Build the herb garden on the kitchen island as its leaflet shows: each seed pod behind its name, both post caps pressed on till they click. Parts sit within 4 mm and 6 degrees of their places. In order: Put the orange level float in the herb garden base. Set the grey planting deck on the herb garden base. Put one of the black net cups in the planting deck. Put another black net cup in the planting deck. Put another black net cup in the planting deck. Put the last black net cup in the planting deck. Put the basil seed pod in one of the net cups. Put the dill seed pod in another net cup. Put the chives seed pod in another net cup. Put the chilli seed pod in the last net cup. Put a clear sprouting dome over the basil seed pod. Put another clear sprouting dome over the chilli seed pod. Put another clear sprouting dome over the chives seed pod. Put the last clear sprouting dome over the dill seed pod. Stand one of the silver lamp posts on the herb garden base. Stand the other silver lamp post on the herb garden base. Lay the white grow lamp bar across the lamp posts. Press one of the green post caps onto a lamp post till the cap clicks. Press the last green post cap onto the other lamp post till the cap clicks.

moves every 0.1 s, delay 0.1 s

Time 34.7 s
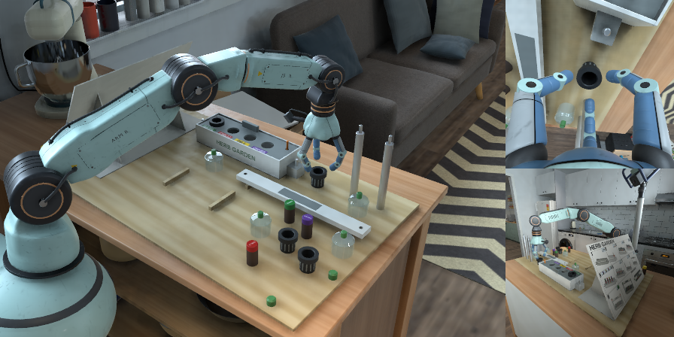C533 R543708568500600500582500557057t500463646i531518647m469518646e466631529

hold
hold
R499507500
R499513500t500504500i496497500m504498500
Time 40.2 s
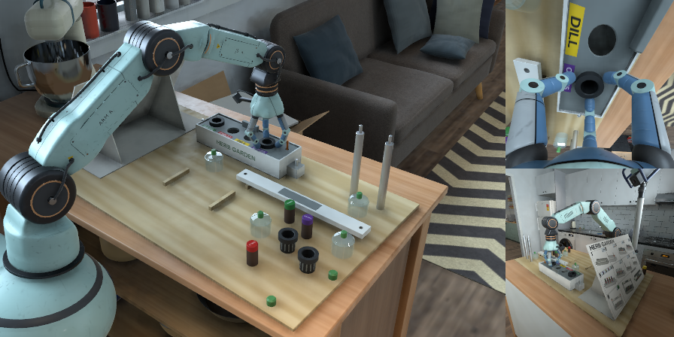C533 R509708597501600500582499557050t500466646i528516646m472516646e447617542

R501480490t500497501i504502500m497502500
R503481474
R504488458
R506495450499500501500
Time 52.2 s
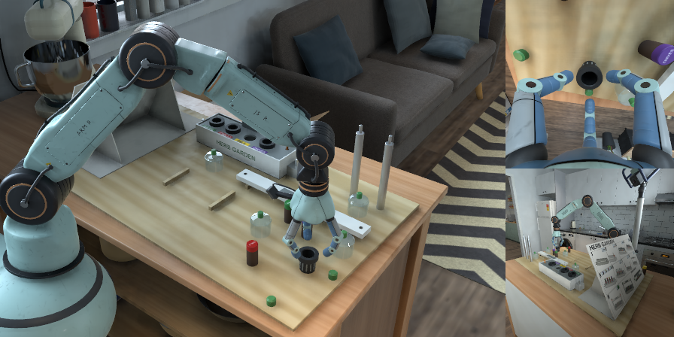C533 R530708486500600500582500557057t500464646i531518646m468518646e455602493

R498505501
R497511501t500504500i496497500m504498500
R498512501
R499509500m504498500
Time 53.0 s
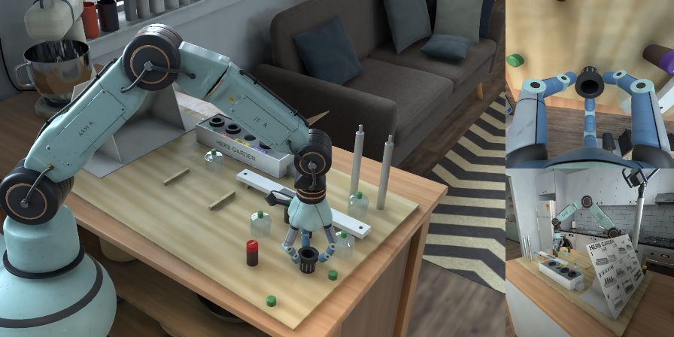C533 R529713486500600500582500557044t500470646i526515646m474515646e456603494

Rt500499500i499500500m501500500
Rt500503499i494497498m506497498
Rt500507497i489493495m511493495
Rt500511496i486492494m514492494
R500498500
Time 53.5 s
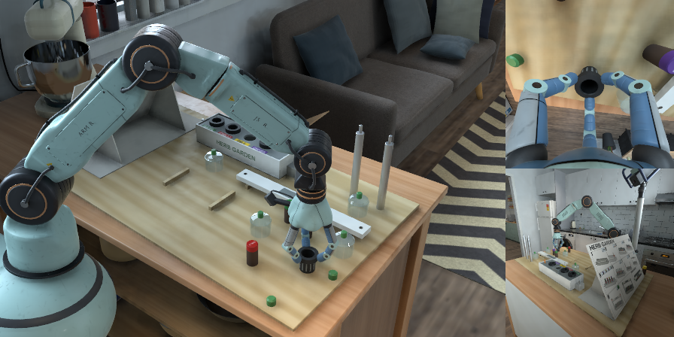C533 R529713486500600500582500557040t500471646i524513646m476514646e456603494

R499488500
R499476503
R496467514
R492464526
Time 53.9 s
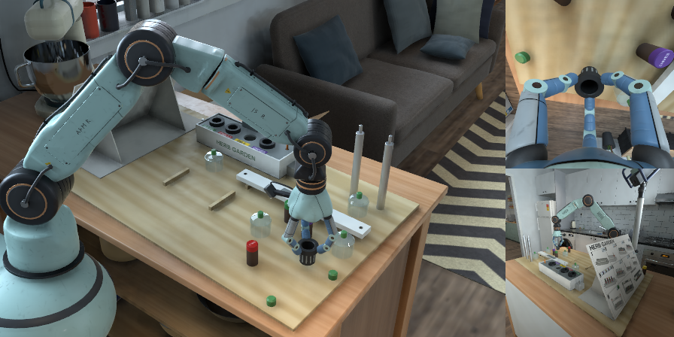C533 R529704488500600500582500557040t500472646i524514646m476514646e452599495

R489471539500498500500
R487484546501496500500
R487493550501496500500
R487497550500496500500
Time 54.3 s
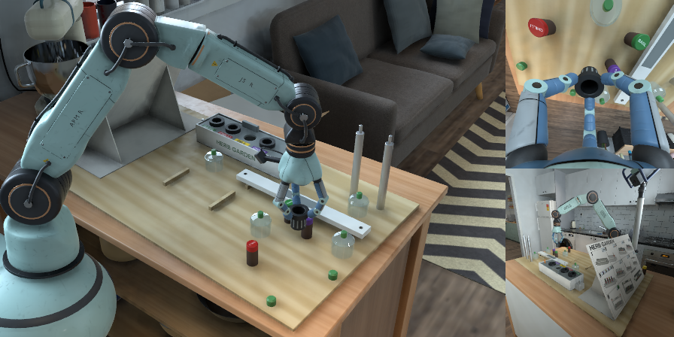C533 R524696507501600500580499561040t500472646i524514646m476514646e444594502

R486498552500496500500
R485499552501497501500
R486499550501497501500
R486498550501497500500
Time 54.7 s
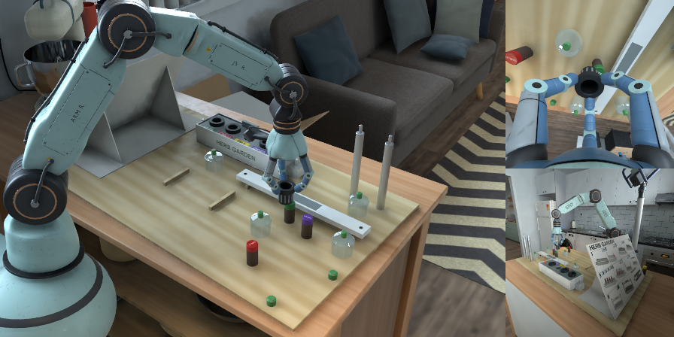C533 R517695530501600500576500565040t500472646i524514646m476514646e441594510

R486498550501497500500
R486498551501497500500
R487499551501497500500
R487499551501497500500
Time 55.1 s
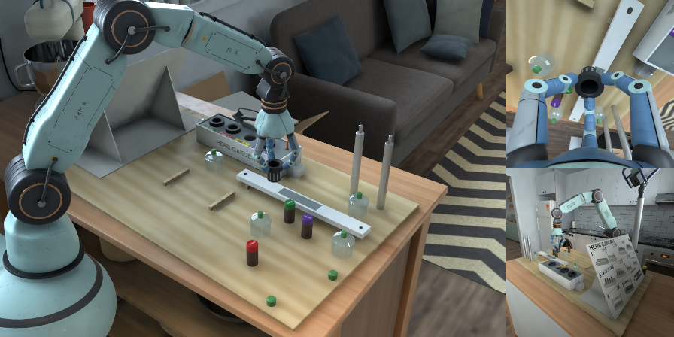C533 R511694552501600500573499568040t500472646i524514646m476514646e439595517

R486499552501497500500
R485498550500497500500
R485498551500496500500
R486499551501496500500
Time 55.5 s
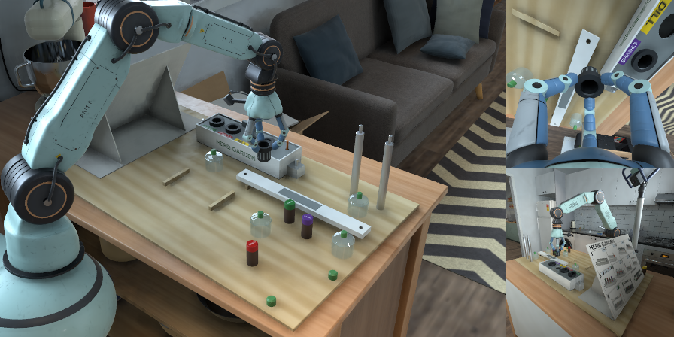C533 R505693574501600499570500572040t500472646i524514646m476514646e438599527

R487499551501497500500
R486499551501497500500
R486500550501496500500
R486502549501496500500
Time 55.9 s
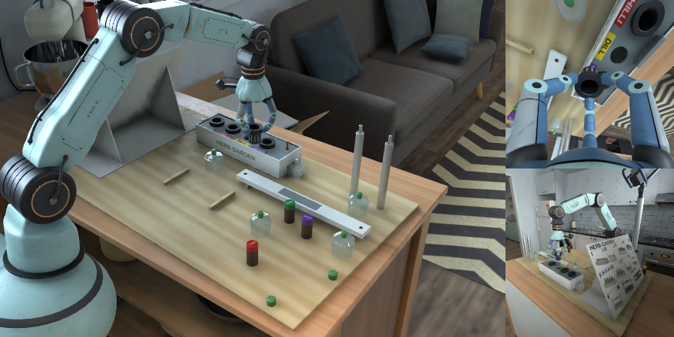C533 R499693597501600500566499575040t500472646i524514646m476514646e438606538

R490508536
R494513522
R498509509
R500503502
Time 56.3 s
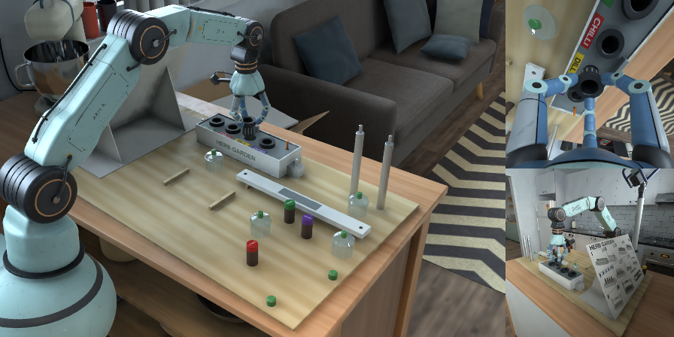C533 R496697608501600500565499576040t500472646i524514646m476514646e439612544

hold
hold
Rm512492495
hold
hold
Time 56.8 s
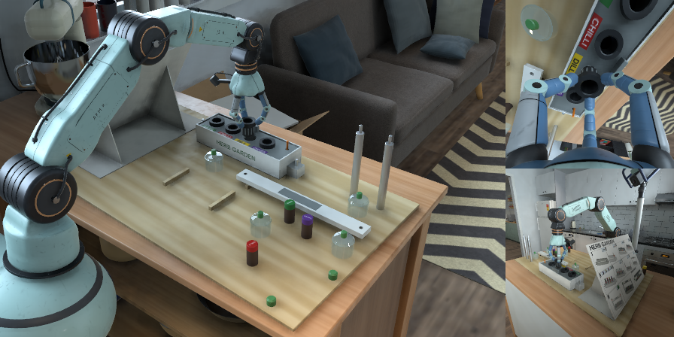C533 R496697608501600501565499576040t500472646i524514646m476513646e439612544

R502502500500500498500
R504505500499500497500
R503504500
hold
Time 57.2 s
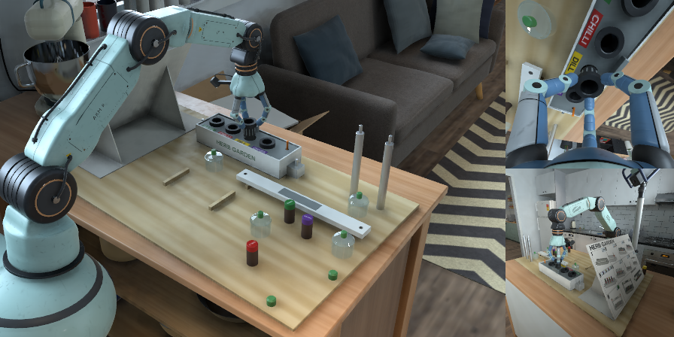C533 R497698608504600500565498576040t500472646i523514646m476513646e439613544

hold
hold
hold
R500503500500500502500
R500506500499500503500
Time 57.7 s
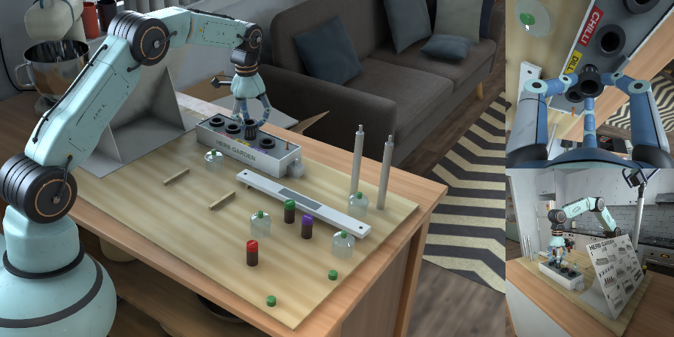C533 R497699608503600500564498576040t500472646i523514646m476513646e439613544

R501509500
R501511500500500501500
R500514500i488492495
R500517500
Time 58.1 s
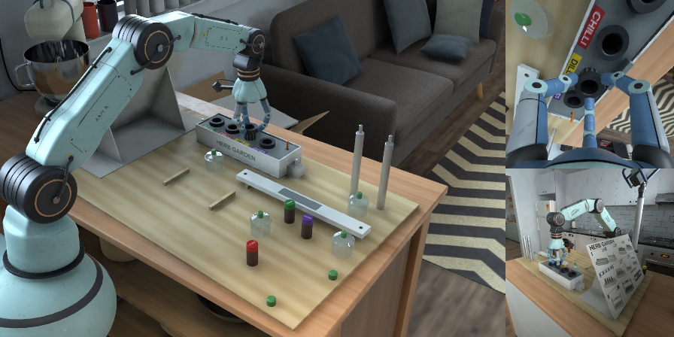C533 R497704608501600499564500576040t500472646i523514646m476513646e441616546

R500514500
R500509500
hold
hold
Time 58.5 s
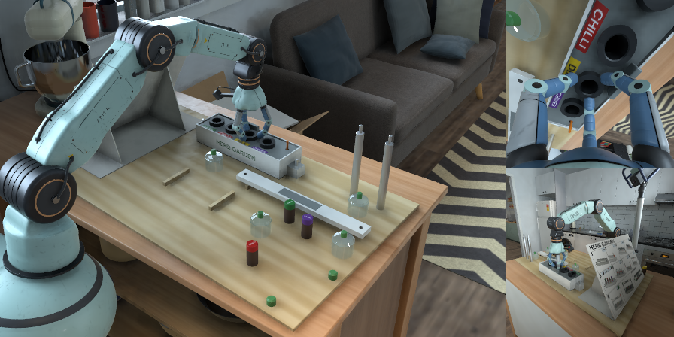C533 R497708608501600499564500576040t500472646i524513646m476513646e441617546

hold
Rt500507498i491494497m509495497
Rt500502499i497498499m503498499
Rt500499500i501501500m499500500
Rt500497500i503502500m497501500
R500501500t500496500i503502500m497502500
Rt500497500
Rt500499500i502501500
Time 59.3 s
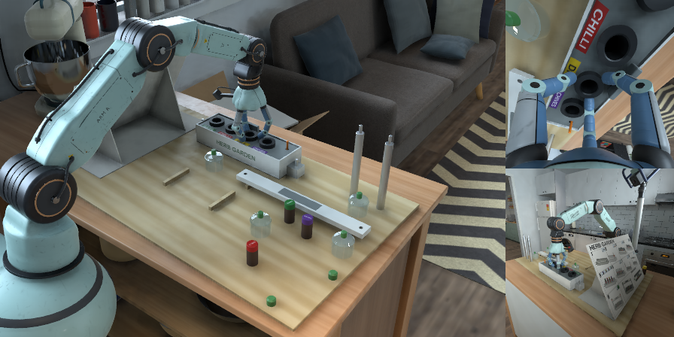C533 R497708608501600499564500576047t500467646i526515646m472515646e441617546

Rt500501500i502501500
R500499499t500503501i498499501m504498501
R501490497
R503481492t500503501i497498501
R507481476t500502500i498499499m503499499
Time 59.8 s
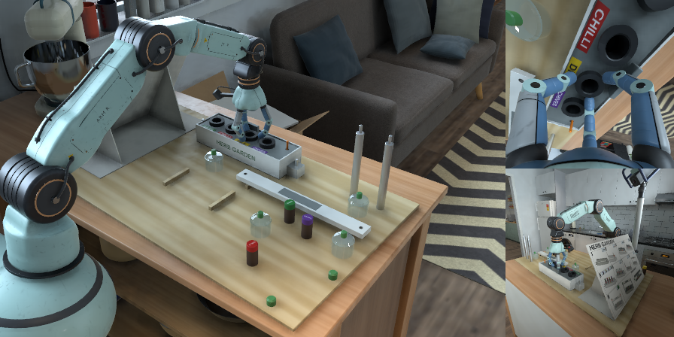C533 R497705607501600499564500576043t500470647i525514647m475514647e441615545

R512488460t500507498i492496497m509496497
R515494453t500502500i499500500m501500500
R516499451
R516502452m496502501
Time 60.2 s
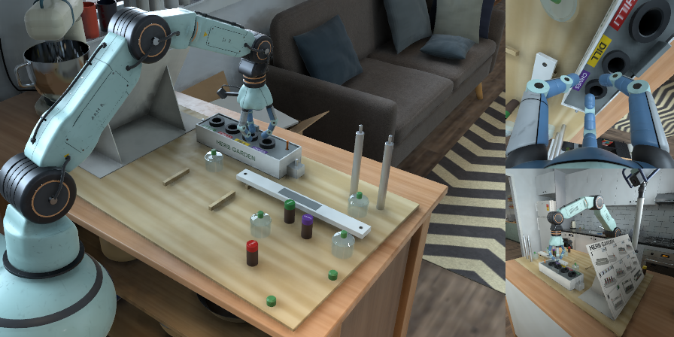C533 R503701590501600500564499576034t500474646i521512646m480512646e441606534

R515503452
R515503452
R515502452
R516502451
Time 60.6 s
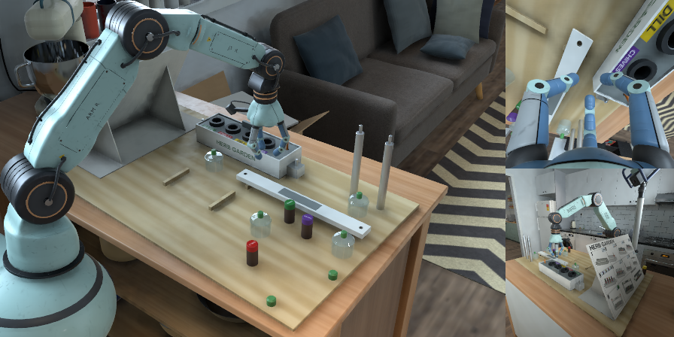C533 R509702568501600500564500576038t500473647i523513647m477514647e442601525

R515502452
R515502452
R516502452
R515503452
